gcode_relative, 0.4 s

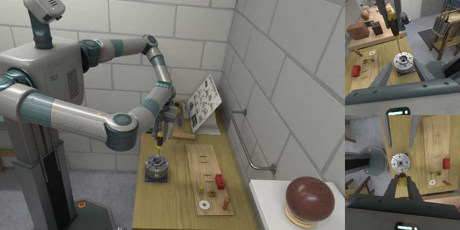R 505 158 279, 0 0 -100, 100 10 0, 31. L 467 277 198, 18 -77 -61, -98 -22 0, 75. Camera 843 -751 1043, -25 80 -54, 93 35 8

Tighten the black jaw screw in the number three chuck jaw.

T1 G91 G1 X9.1 Y21.5 Z0.6 A0.2 B-0.1 C45.4 S21.2
T2 G91 G1 X1.0 Y0.2 Z-0.3
